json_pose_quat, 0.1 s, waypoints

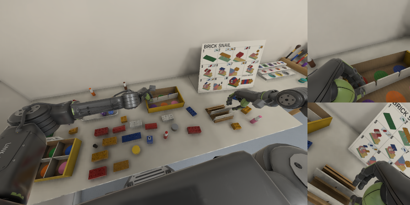R 305 -518 76, 7 0 -100, 100 -1 7, 18, tips 15 30 124, 24 64 126, 6 64 126, -10 40 66, -21 40 59. L 494 -114 41, 4 -51 -86, -100 2 -6, 0, tips 15 -41 125, 23 -54 125, 6 -53 125, -10 -43 56, -22 -42 51. Base. Head -15 51. Camera 94 -22 520, 60 -16 -78, -26 -97 0
{"right": {"position": [0.305, -0.518, 0.076], "rotation": [0.023, 0.710, 0.704, 0.023], "gripper": 0.018, "thumb": [0.015, 0.030, 0.124], "index": [0.024, 0.064, 0.126], "middle": [0.006, 0.064, 0.126], "ring": [-0.010, 0.040, 0.066], "little": [-0.021, 0.040, 0.059]}, "left": {"position": [0.494, -0.114, 0.041], "rotation": [0.171, 0.670, -0.693, 0.206], "gripper": 0.000, "thumb": [0.015, -0.041, 0.125], "index": [0.023, -0.054, 0.125], "middle": [0.006, -0.053, 0.125], "ring": [-0.010, -0.043, 0.056], "little": [-0.022, -0.042, 0.051]}, "base": [0.000, 0.000, 0.000], "head": [-0.264, 0.894]}

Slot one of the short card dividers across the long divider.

{"right": {"position": [0.311, -0.513, 0.042], "rotation": [0.023, 0.710, 0.703, 0.023], "little": [-0.022, 0.040, 0.059]}, "left": {"rotation": [0.173, 0.665, -0.697, 0.207], "thumb": [0.015, -0.055, 0.119], "index": [0.022, -0.048, 0.123], "middle": [0.005, -0.044, 0.121], "ring": [-0.011, -0.042, 0.056], "little": [-0.021, -0.042, 0.051]}, "base": [0.000, -0.001, 0.000], "head": [-0.253, 0.892]}
